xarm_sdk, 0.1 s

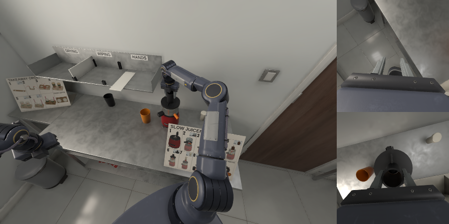R 630 -376 1069, 12 -13 -98, -75 -66 0, 51. L 508 290 1092, 31 6 -95, 20 -98 0, 42. Base. Head -29 46. Camera 45 -39 1603, 61 -33 -72, -48 -88 0
right.set_servo_cartesian([630.2, -376.2, 1068.6, -179.9, -10.3, -48.6])
right.set_gripper_position(391)
left.set_servo_cartesian([508.3, 290.1, 1091.5, 179.8, -18.7, 11.3])
left.set_gripper_position(325)
base.move(0.0, 0.0, 0.0)
head.move(-28.6, 45.9)

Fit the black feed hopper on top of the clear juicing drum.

right.set_servo_cartesian([630.4, -376.3, 1067.8, -179.7, -10.7, -56.6])
right.set_gripper_position(316)
left.set_servo_cartesian([508.3, 289.8, 1091.6, 179.8, -18.7, 11.3])
